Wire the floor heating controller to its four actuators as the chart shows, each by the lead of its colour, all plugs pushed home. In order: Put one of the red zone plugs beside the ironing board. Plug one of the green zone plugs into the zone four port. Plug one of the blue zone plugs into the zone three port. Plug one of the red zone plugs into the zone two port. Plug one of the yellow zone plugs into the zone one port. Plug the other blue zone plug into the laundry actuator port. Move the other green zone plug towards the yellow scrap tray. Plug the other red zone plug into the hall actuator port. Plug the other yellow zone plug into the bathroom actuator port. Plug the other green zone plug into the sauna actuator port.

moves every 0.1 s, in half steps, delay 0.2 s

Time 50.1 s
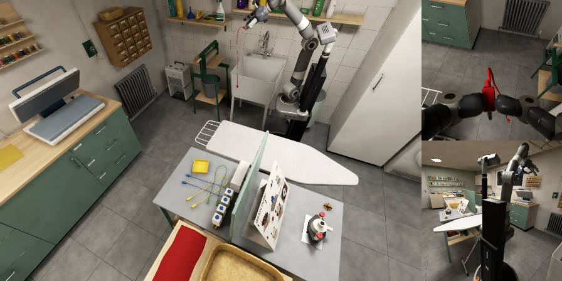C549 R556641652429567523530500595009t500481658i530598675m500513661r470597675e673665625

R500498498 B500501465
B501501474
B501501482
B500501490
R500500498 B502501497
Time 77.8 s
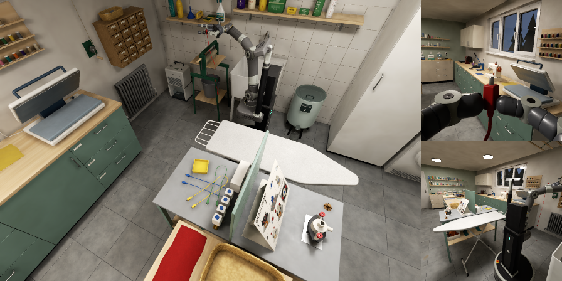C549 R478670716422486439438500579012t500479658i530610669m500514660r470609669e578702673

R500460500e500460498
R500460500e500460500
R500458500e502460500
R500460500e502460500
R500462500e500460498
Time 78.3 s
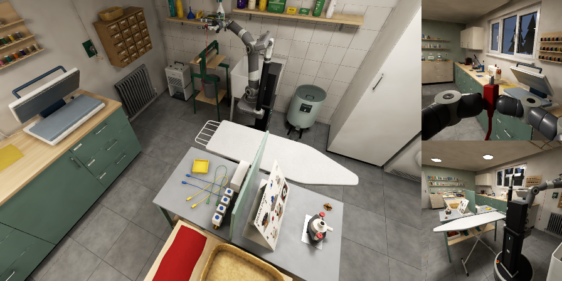C549 R478659716422486439438500579012t500479658i530610669m500514660r470609669e578691673

R500460500e500460498
R500460500e500460498
R502460500e500460498
R500458500e500460500
R500460500e502460500
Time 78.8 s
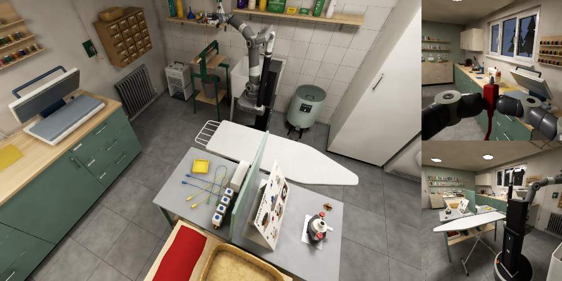C549 R478648716422486439438500579012t500479658i530610669m500514660r470609669e578680673

R500464500e502460498
R500466500e502460498
R500472498e502462496
R500480500e500472498
R500486500e500486500
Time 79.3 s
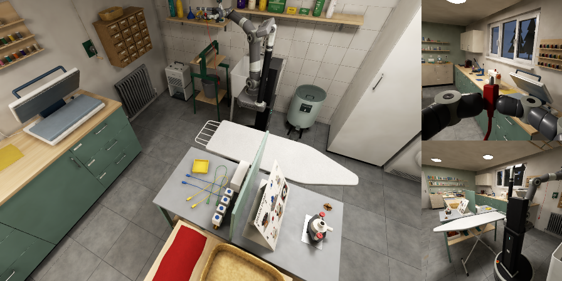C549 R478638716422486439439500579012t500479658i530610669m500514660r470609669e578668673

Re500496500
hold
hold
hold
hold
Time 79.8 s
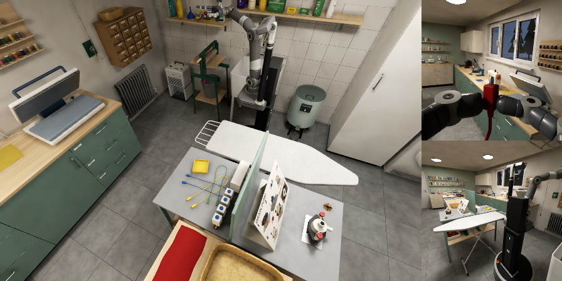C549 R478636716422486439438500579012t500479658i530610669m500514660r470609669e578664672

hold
B506500500
B515500500
B526500500
R494502502500500500500 B536500500
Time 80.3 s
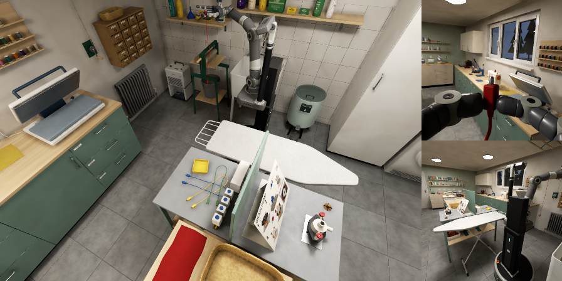C549 R478635716422486439438500579012t500479658i530610669m500514660r470609669e577664673

B545500500
B552500500
R498500502 B558500500
B562500500
B565500500
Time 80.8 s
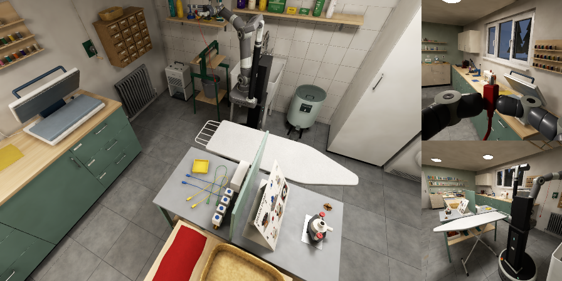C549 R459636726422486439439500579012t500479658i530610669m500514660r470609669e559664682

B566500501
B564500501
B561500501
B556500501
B550500500
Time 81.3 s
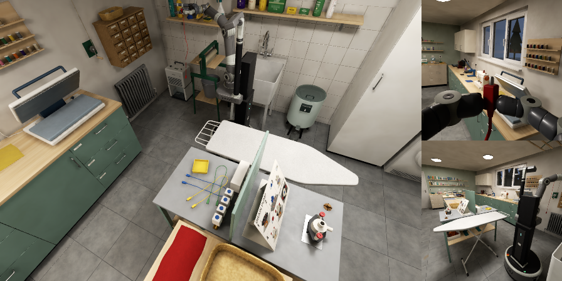C549 R423636743422486439438500579012t500479658i530610669m500514660r470609669e527664699

B542500500
B533500500
B522500500
B512500500
B504500502
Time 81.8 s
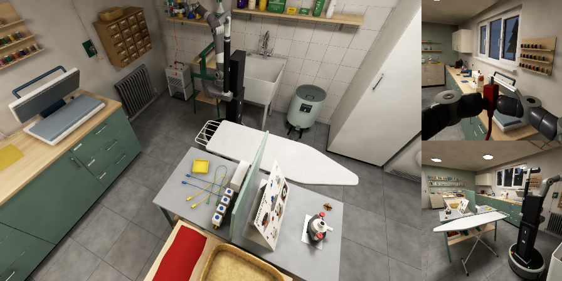C549 R402636754422486439438500579012t500479658i530610669m500514660r470609669e504664710

B504500506
B509500513
B514500520
B519500526
B523501531
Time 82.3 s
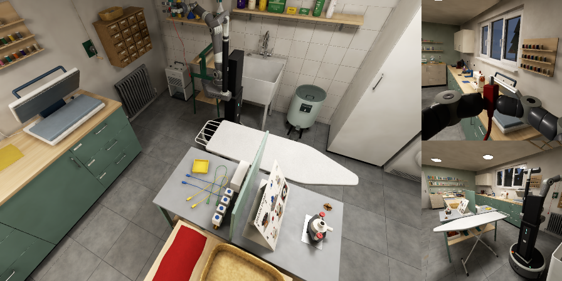C549 R399635753423486438437500578012t500479658i530610669m500514660r470609669e499664712

R498500498 B528501538
R496500498 B532501542
B536502548
B541502554
B544502557
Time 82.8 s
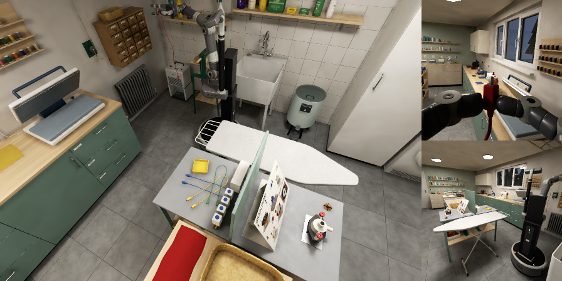C549 R378635742432486428427500569012t500479658i530610669m500514660r470609669e484664714

B547503562
R500500498 B551503567
B553503569
B555504574
B557504577
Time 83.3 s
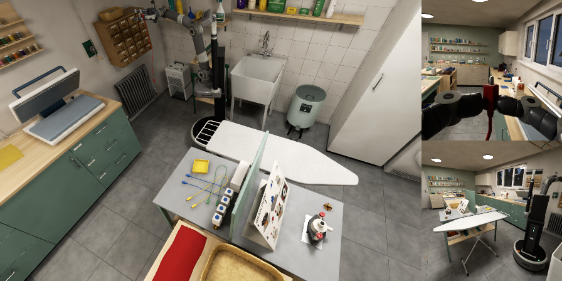C549 R343635712453486413412500548012t500479658i530610669m500514660r470609669e456664713

B560504577
B561505579
R500500498 B561505582
B562505581
B562505580
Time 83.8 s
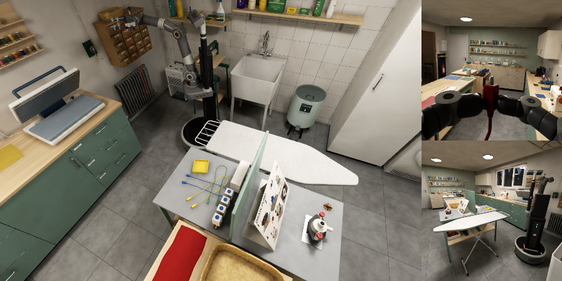C549 R314636667482486403402500518012t500479658i530610669m500514660r470609669e421664703

B562505581
B561505580
B560505578
B559505577
B557505574
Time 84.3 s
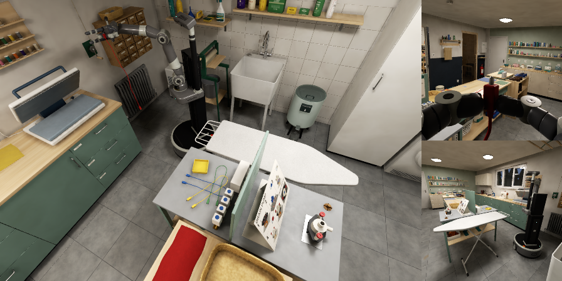C549 R300636618510486402401500490012t500479658i530610669m500514660r470609669e390664681

B555504571
B552504567
B549504565
B547504561
B544503556
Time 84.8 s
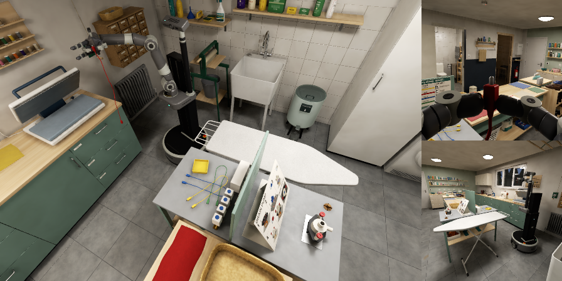C549 R302636563541486410409500459012t500479658i530610669m500514660r470609669e369664653

B539503549
R500498504 B535503545
B531502539
Rm500496498 B527502531
B523502525
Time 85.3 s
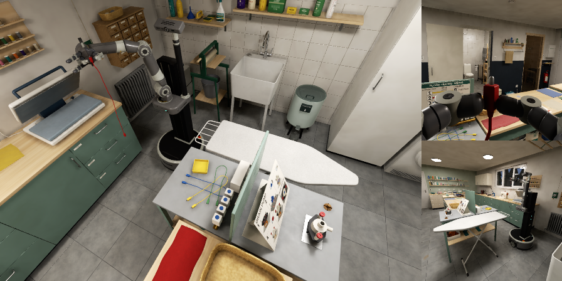C549 R313635528559486421420500440012t500479658i530610669m500514660r470609669e359664629

B518501519
R500500502r500501500 B513501512
B508501509
R498498504 B504501505
B506501502
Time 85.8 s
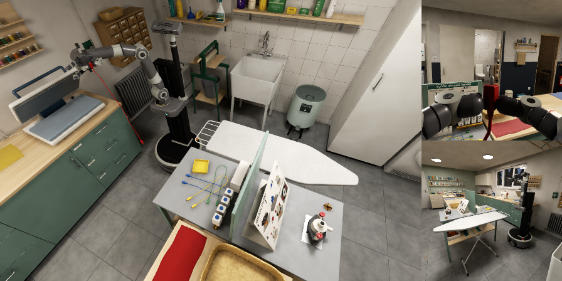C549 R319636513566486426425500434012t500479658i530610669m500514660r470610668e356664616

B515501502
B528501499
Rm500495498 B540500493
Ri500505496 B550500490
R498502498 B556499492
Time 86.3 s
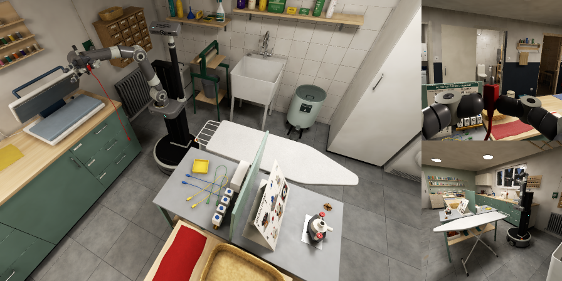C549 R319635503567486427427500432012t500479658i530610669m500514660r470610669e354664608

Ri500506496 B560499492
R500500498 B561499493
B558499494
B553498494
B545498495
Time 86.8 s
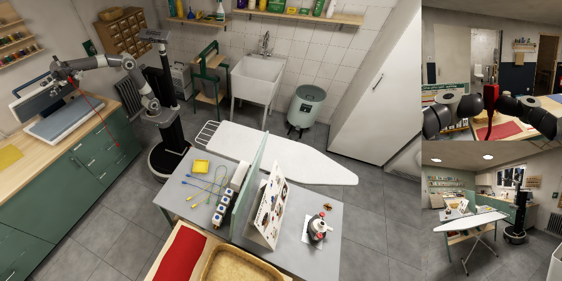C549 R305636473567486427426500432012t500479658i530613667m500514660r470610669e342664580

B535498498
B522498500
B510499501
hold
B500499502
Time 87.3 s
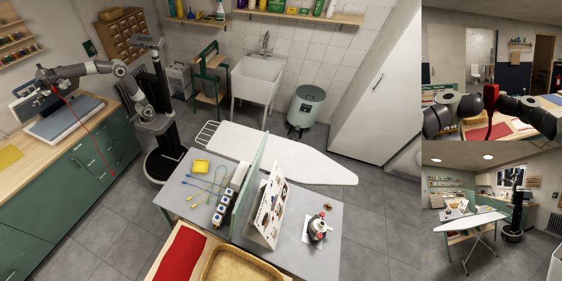C549 R296636456566486426426500433012t500479658i530614666m500514660r470610669e332665559

B502499502
B504499501
B504499501
B505499501
B506499501
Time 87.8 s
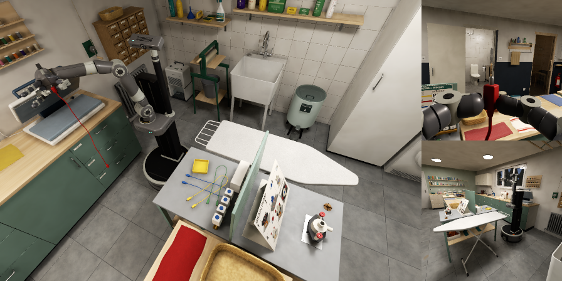C549 R296636455566486426426500433012t500479658i530614666m500514660r470610669e332664558

B507499501
B507499500
B508499500
B509499501
B510499501
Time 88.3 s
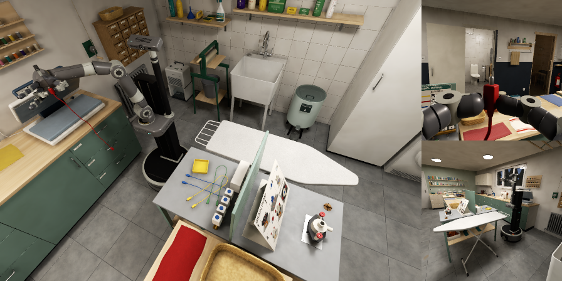C549 R294635452566486426426500433012t500479658i530614666m500514660r470610669e331664555

B510499501
B510499501
B510499501
B510499501
B511499501
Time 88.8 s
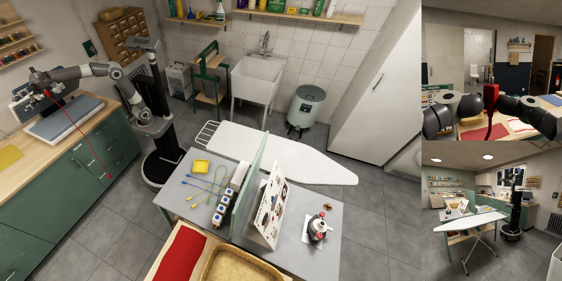C549 R292635447566486426426500433012t500479658i530614666m500514660r470610669e329664550

B511499501
B510499502
B509499502
B509499501
B509499500
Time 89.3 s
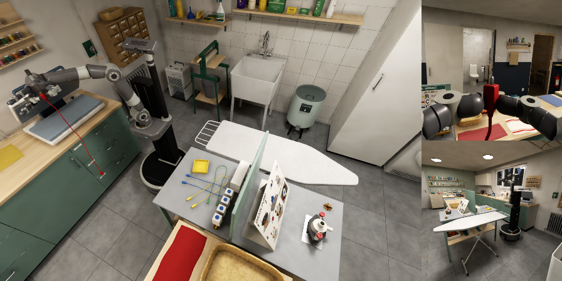C549 R290636441566486426426500433012t500479658i530614666m500514660r470610669e326664545

B509499500
B508499501
B507499501
B506499501
B505499500
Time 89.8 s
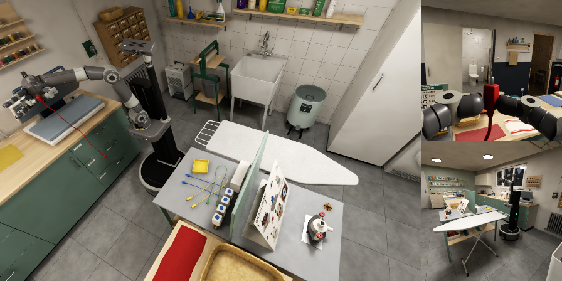C549 R288635437566486426426500433012t500479658i530614666m500514660r470610669e324664540

B505499500
B504499499
B502499500
B501499499
hold
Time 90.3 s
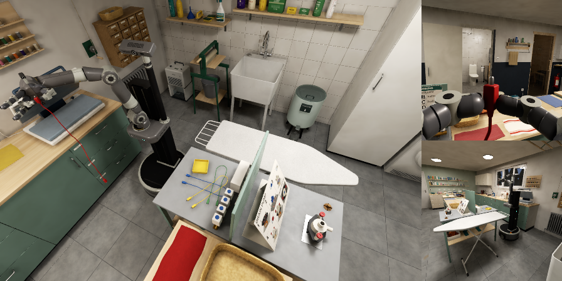C549 R287636434566486426426500433012t500479658i530614666m500514660r470610669e323664537

hold
B501499499
hold
B502499500
B502499500
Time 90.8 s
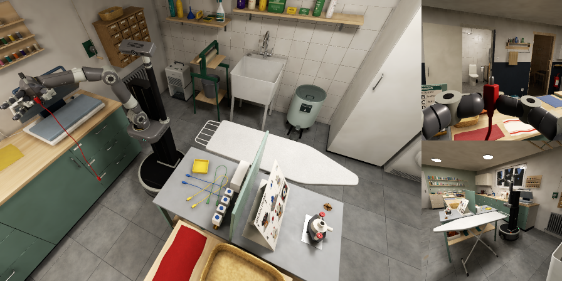C549 R287635434566486426426500433012t500479658i530614666m500514660r470610669e323664537

B503499501
B503499500
B503499501
B503499501
B504499501
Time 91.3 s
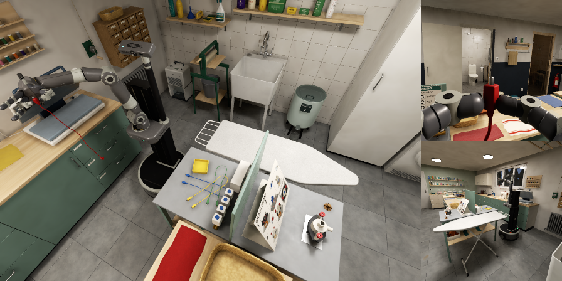C549 R286635433566486426426500433012t500479658i530614666m500514660r470610669e323664536

B505499500
B505499501
B504499501
B505499501
B505499500
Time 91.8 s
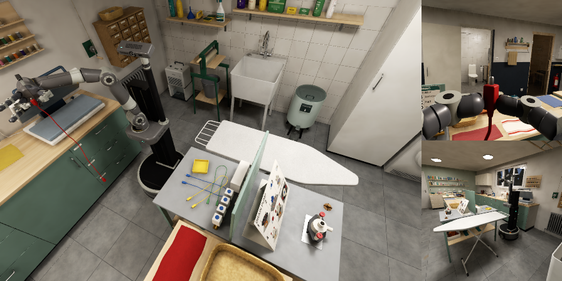C549 R285636431566486426426500433012t500479658i530614666m500514660r470610669e322664534

B505499501
Rm500495497 B505499501
B505499500
Rt500502500 B505499500
B505499500
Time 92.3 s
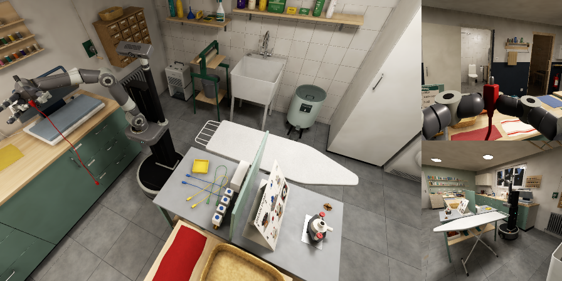C549 R285635428566486426426500433012t500479658i530614666m500514660r470610669e321664531

B505499501
Rt500502499 B505499500
B505499500
B505499500
B504499500
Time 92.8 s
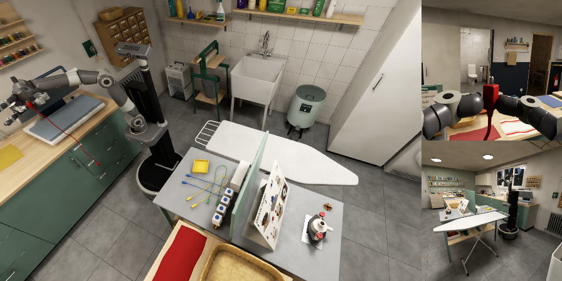C549 R283635426566486426426500433012t500479658i530614666m500514660r470610669e320664529

B504499500
B504499500
B503499500
B502499500
B502499499
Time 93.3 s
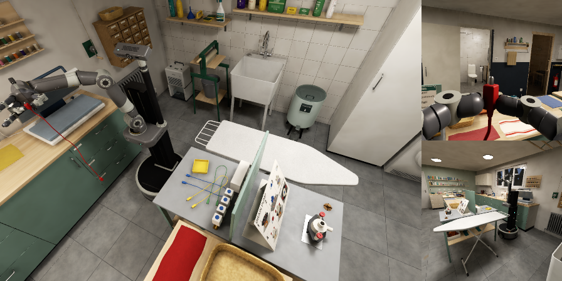C549 R283635424566486426426500433012t500479658i530614666m500514660r470610669e319664526

B502499499
hold
B501499500
hold
B501499501
